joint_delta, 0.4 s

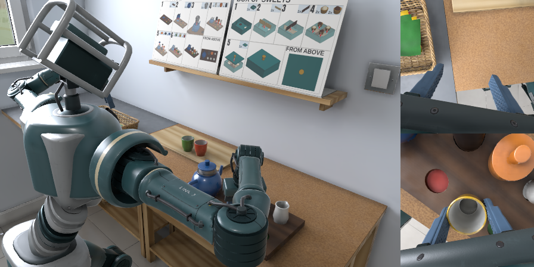R joints 71 96 -72 132 -87 76 -13, 320 -345 59, 14 16 -98, 76 -65 0, 55. L joints 130 87 -96 121 -74 103 17, 346 368 224, 24 -9 -97, -34 -94 1, 77. Torso joints 267. Base. Camera -306 -769 631, 67 63 -40, 69 -73 1

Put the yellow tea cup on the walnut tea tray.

R496500499499497496499488 B500500500
